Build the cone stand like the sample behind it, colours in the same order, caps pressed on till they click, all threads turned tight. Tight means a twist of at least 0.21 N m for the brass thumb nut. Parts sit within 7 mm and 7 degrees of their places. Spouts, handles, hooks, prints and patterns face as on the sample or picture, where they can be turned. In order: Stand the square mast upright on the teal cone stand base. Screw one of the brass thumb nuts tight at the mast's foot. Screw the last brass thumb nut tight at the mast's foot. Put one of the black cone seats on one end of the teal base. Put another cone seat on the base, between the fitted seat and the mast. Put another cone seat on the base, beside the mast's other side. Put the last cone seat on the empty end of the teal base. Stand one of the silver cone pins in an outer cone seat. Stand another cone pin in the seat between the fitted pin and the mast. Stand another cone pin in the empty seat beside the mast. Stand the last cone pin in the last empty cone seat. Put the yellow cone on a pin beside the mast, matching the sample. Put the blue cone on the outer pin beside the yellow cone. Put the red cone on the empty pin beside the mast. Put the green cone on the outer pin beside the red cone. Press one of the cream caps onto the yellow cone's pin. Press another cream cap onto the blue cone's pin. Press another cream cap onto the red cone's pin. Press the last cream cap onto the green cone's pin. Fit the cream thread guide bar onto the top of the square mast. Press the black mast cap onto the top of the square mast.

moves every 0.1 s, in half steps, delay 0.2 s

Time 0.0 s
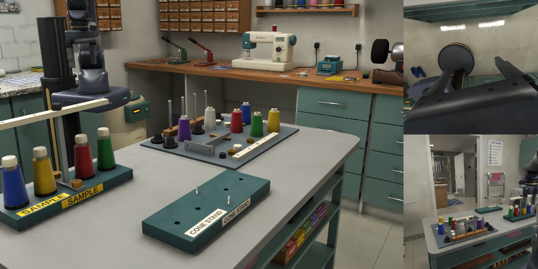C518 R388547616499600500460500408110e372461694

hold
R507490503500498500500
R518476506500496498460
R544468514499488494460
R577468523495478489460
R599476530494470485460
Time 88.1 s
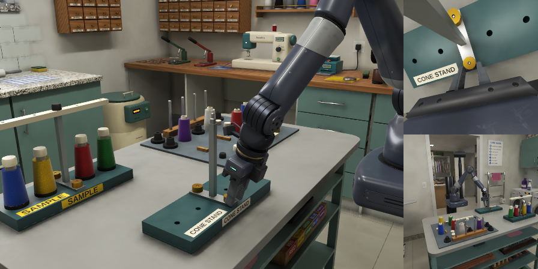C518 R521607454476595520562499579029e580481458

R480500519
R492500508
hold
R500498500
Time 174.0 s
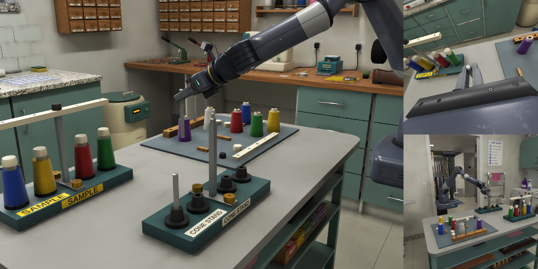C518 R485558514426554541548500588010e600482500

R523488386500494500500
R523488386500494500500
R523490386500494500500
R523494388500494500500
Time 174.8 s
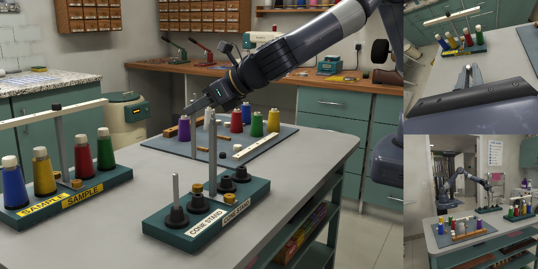C518 R494555463423553535541499591010e605484478

R504530483500498500500
R503524495
R502516500
hold
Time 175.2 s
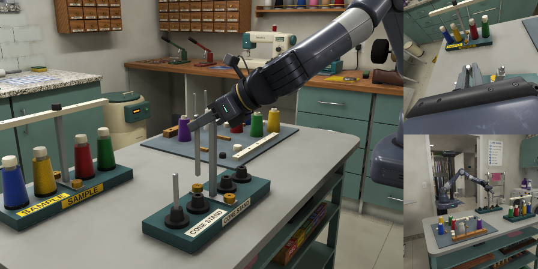C518 R496561452423554534540500592010e604488472

hold
hold
hold
hold
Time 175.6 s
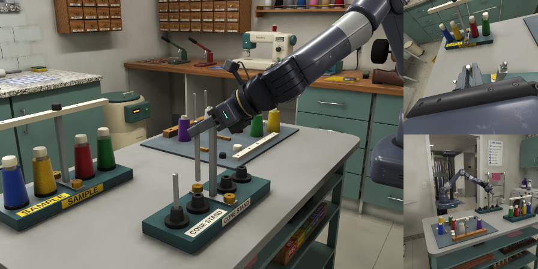C518 R496563452423554534540500592010e604489472

R502498501
hold
R503498503
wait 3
R500512502
R500524502
R502534501
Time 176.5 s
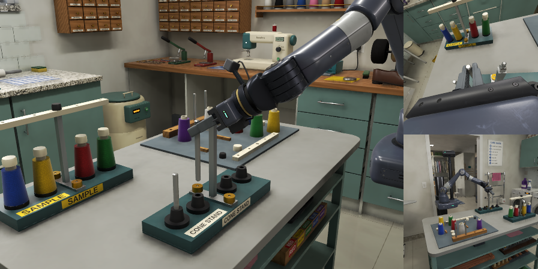C518 R496563452423554533540500592010e603490472

R502538501
R502532501
R502520501
R502518501
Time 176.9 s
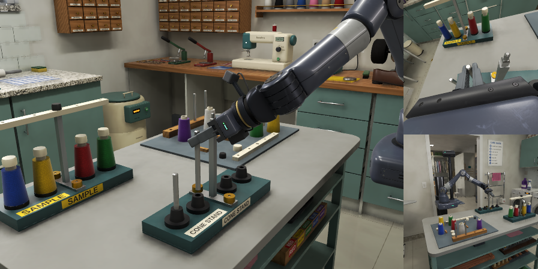C518 R496570452423554534540500592010e601492471

R502518501
hold
R502500501
hold
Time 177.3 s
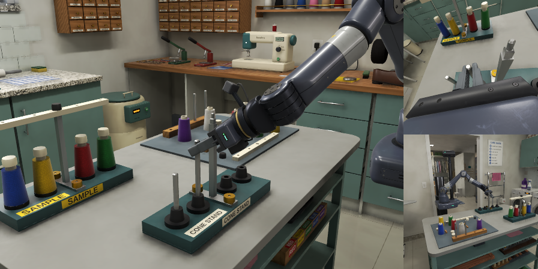C518 R496576452423554534540500592010e600495470

hold
R500516502
R500532502
R500532500
R502520500
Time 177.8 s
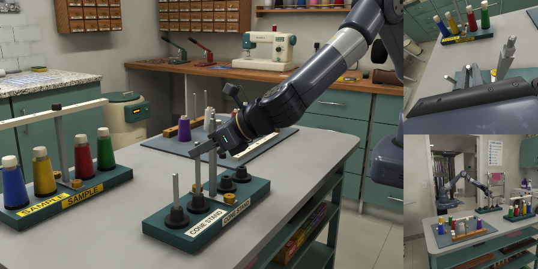C518 R496577452423554533540500592010e599495470

R502514501
R502512501
R502510501
hold
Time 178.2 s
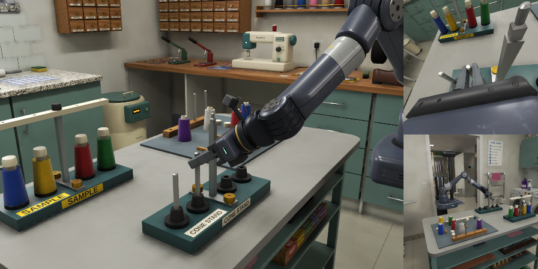C518 R496582452422554533540500592010e598498468

R502504501500500500500
hold
hold
R501510504
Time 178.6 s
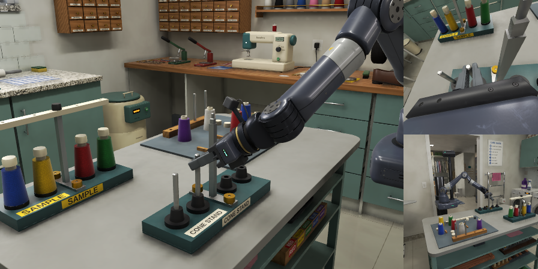C518 R496583452422553534539500592010e598499468

R499516504
R499518504
R499518504
R499520504
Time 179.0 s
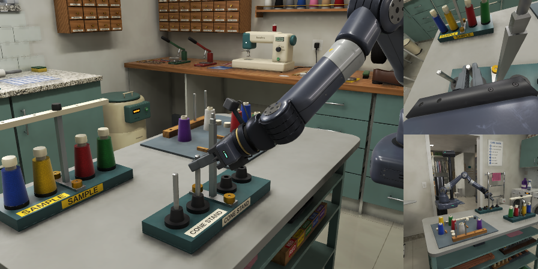C518 R496584452422553533539500592010e597500468

R499520502
R499520502
R499518504
R499512504
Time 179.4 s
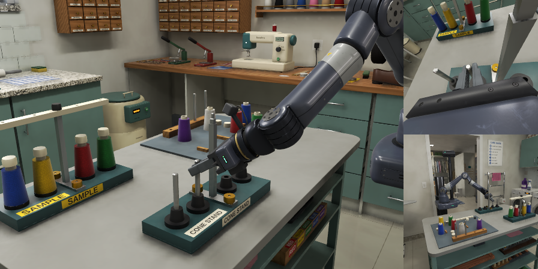C518 R496587452423554533540500592010e596501468

hold
R501506504
R502502501
R502500501
hold
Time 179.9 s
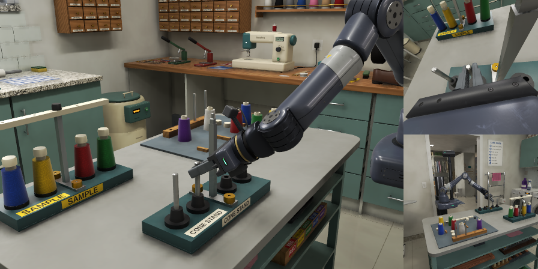C518 R496588452422553533540500592010e596502467

hold
R503500503500500500512
hold
hold
hold
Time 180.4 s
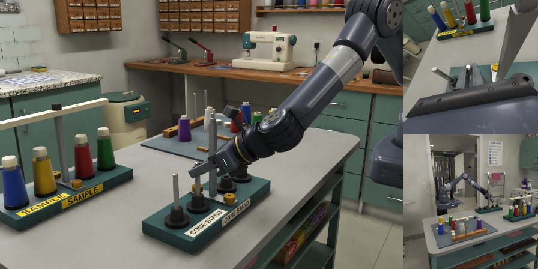C518 R496588452422553534540500592013e596501467

hold
hold
R502476501
R502450501
R502420501
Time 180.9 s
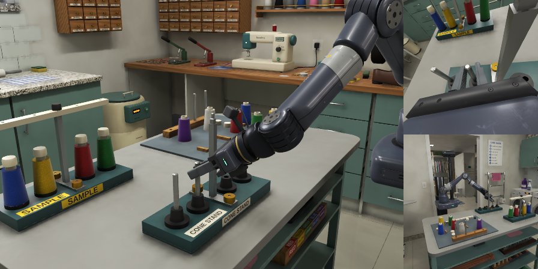C518 R496588452422553534540500592022e596501467

R502396501500500500506
R502382501
R504382507500502498500
R510398533497512495500
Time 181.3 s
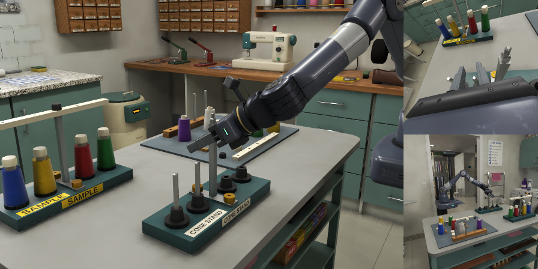C518 R497569452422553533539500592028e601493471

R516420562493522489500
R521454590492530483500
R523488608489534480500
R525502615485540479500
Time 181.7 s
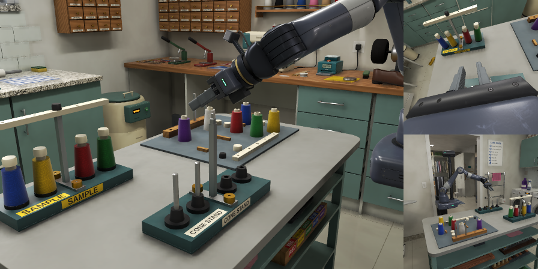C518 R500548464432561542552500585028e608482479

R524504613483542479500
R523504610479544480500
R523504608477548481500
R522504604476548483500
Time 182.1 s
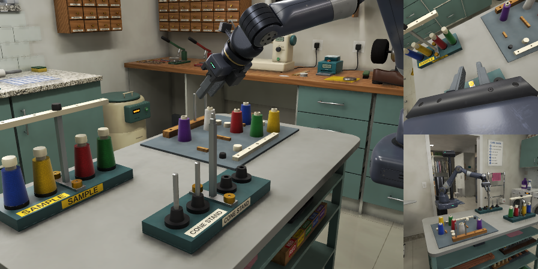C518 R504549486454574550573500568028e607480486

R520504602474550484500
R518502596470550486500
R515502591469550491500
R514502589470550493500
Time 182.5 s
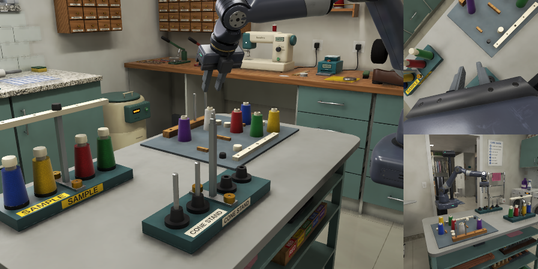C518 R508550509483588545593500536028e601482496

R511502584470548495500
R507502583469550499500
R505500583467550501500
R504500581468550505500
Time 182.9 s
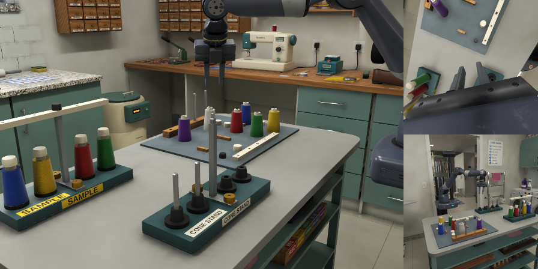C518 R511551528501597526600500499028e596486509

R500500580469548509500
R498498581470548511500
R496498581470550513500
R492498582473550517500
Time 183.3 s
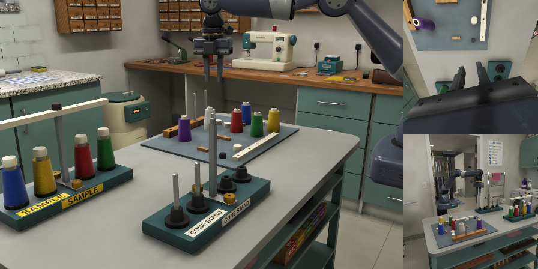C518 R511551545501600501592500462028e593491524

R490496582476550520500
R487496585476550522500
R485496586479548523500
R484496590482548527500
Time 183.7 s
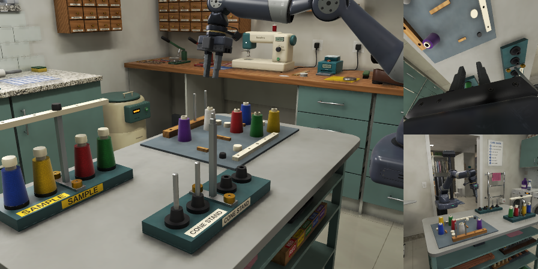C518 R509551563484597483571499430028e595494538

R482494592484550528500
R481494597486550530500
R478494602489550531500
R477494606493550532500
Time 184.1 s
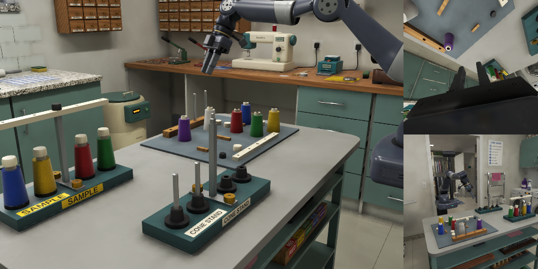C518 R504550586455587482536499407028e601495550

R477494606495548532500
R476494610499546531500
R475494615500544529500
R476492616504542528500
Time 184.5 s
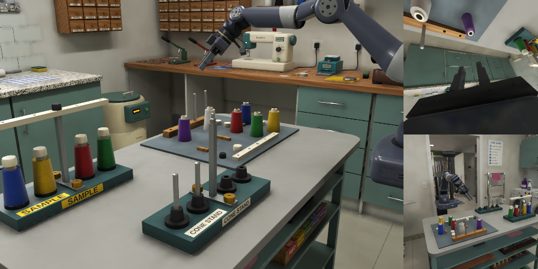C518 R499549607434575496504499400028e603496555

R475496615506540525500
R474512609507536523500
R475536594509532521500
R483568561505522513500
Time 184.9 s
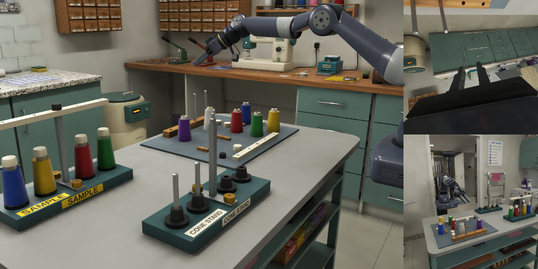C518 R494549633423561521473499404028e602505563

R493590524503510505500
R497590505
R500576498502500501500
R501554498
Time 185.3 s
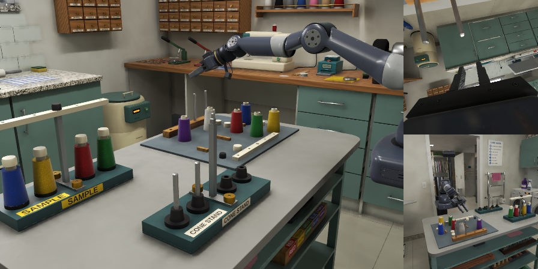C518 R491565644422554533461499408028e598520568

R501534498
R501516498
hold
hold
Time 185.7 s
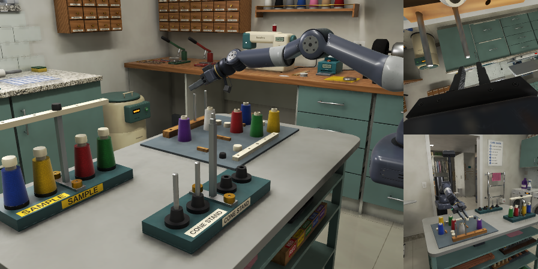C518 R491576644422553533461499408028e597524569

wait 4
R501496498
hold
hold
hold
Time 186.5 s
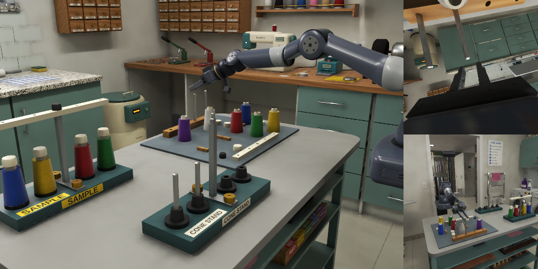C518 R490576644422553533461500408028e597524569

R504506499
R503516497
R501530498
R501540498
R502540500
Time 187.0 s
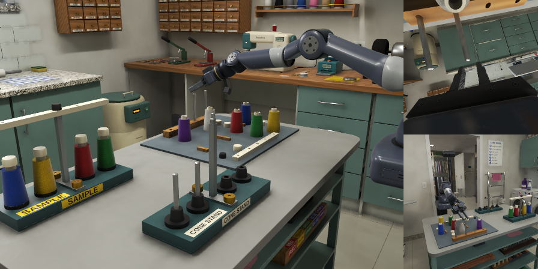C518 R491578644422553533461500408028e597525569

R502532500
R502520500
R502512500
hold
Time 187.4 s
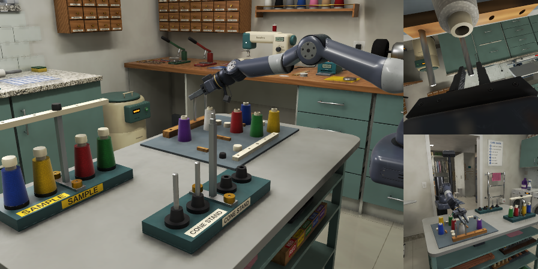C518 R490586644422553533461500408028e596529570

hold
R502496500500500500472
hold
R503498497
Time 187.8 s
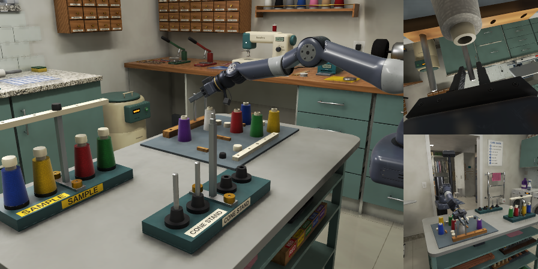C518 R490588644422553533461500408028e596531570

hold
hold
hold
R502498500
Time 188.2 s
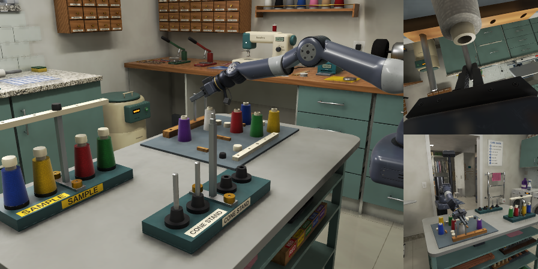C518 R490588644422553533461500408011e596530570

hold
hold
R502486500
R502474500
R501462498
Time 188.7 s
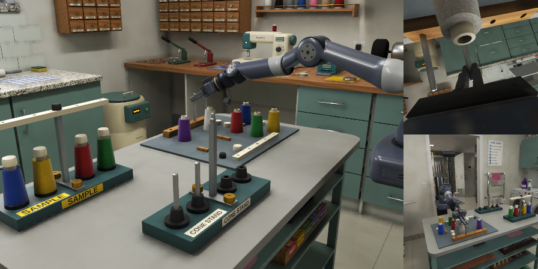C518 R490588644422553533461500408010e596530570

R503456497
R504454499
R503454497
R503454487500498500500
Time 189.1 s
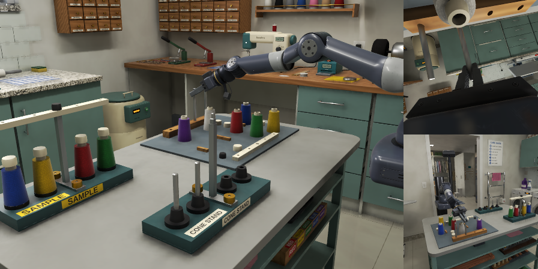C518 R490581643422553533461500408010e597526569

R503450470500494500500
R508456439500488500500
R512464411500480500500
R515472390500474500500
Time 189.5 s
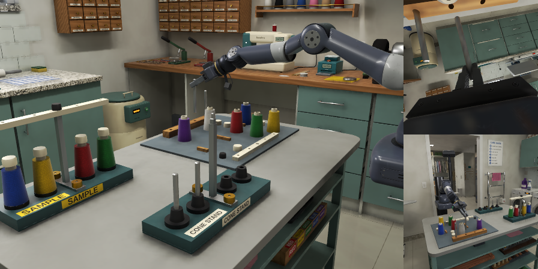C518 R491570639421553530464500407010e599514565

R517480379498470500500
R517484377498466500500
R516488373500462500500
R516490373500460500500
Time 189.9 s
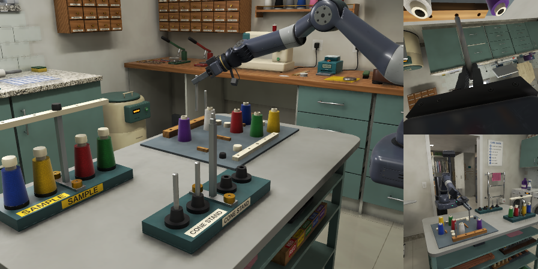C518 R493565618417553517479499402010e602500559

R518490375500458500500
R519490377500456500500
R519488377500454500500
R521488376500454498500
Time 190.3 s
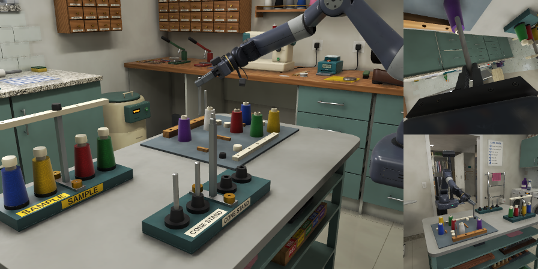C518 R497562587416553489513500401010e606488549

R521490378500454498500
R523490376498454500500
R523490378498454500500
R524488375500452500500
